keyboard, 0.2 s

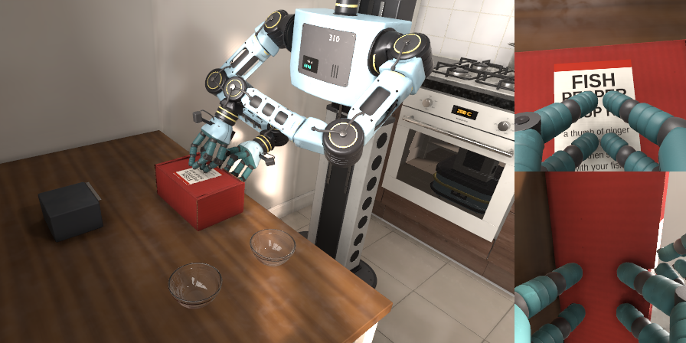R -64 529 948, -70 38 -60, -29 -93 -24, 26, tips 18 -21 132, 19 21 131, -19 21 131, -19 -20 131. L -127 471 886, -44 84 -32, -57 0 82, 3, tips 19 9 131, 19 -10 131, -19 -9 130, -19 8 130. Base. Camera 588, 3 48 88, 100 -6 0

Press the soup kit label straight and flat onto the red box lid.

L> d12 w10 i1 l1 ring 0 1 1
